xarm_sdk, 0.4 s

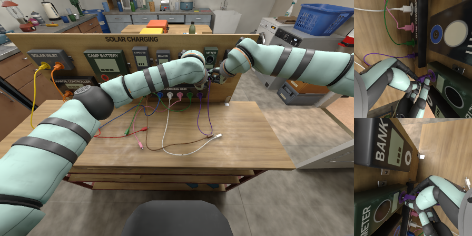R 638 -147 218, 73 60 -33, 2 -49 -87, 3, tips 13 28 104, 14 50 105, 6 38 52. L 615 -142 215, 70 -70 -13, 0 -18 98, 0, tips 13 -30 104, 14 -46 106, 6 -36 62. Base. Head 0 42. Camera 141 -2 504, 65 0 -76, 0 -100 0
right.set_servo_cartesian([637.7, -147.0, 218.4, -110.7, -21.6, -42.5])
right.set_gripper_position(34)
right.move_thumb(13.4, 28.2, 103.7)
right.move_index(13.7, 50.4, 105.4)
right.move_middle(5.8, 37.6, 52.3)
left.set_servo_cartesian([615.4, -141.8, 215.3, 97.3, -7.2, 43.9])
left.set_gripper_position(0)
left.move_thumb(13.1, -29.8, 104.4)
left.move_index(14.3, -45.5, 105.9)
left.move_middle(5.6, -36.4, 62.4)
base.move(0.0, 0.0, 0.0)
head.move(0.0, 42.5)

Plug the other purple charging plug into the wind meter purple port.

right.set_servo_cartesian([641.5, -145.5, 219.2, -110.6, -21.7, -42.5])
right.set_gripper_position(0)
right.move_thumb(17.1, 51.8, 92.8)
right.move_index(17.9, 24.3, 92.5)
right.move_middle(5.8, 37.9, 52.9)
left.set_servo_cartesian([624.1, -137.8, 218.5, 97.3, -7.2, 43.9])
left.move_thumb(14.1, -45.8, 98.4)
left.move_index(17.3, -26.5, 97.9)
left.move_middle(5.6, -36.5, 57.1)
base.move(0.1, 0.1, 0.0)
